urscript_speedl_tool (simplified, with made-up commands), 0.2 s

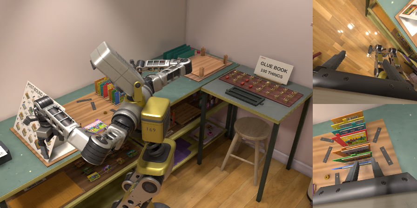R -196 1033 1910, -42 79 44, 71 -1 70, 34. L -438 856 1018, 0 100 0, 26 0 96, 110. Base. Camera 1185, -1 54 84, 100 1 0

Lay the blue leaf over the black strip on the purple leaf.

right: speedl(in_tool([-0.033, -0.003, 0.049, 0.02, -0.03, 0.02]), a=5)
right: rq_move(175)
left: speedl(in_tool([0.000, 0.000, 0.000, 0.00, 0.00, 0.00]), a=5)
left: rq_move(0)
set_base([0.000, 0.000, 0.00])
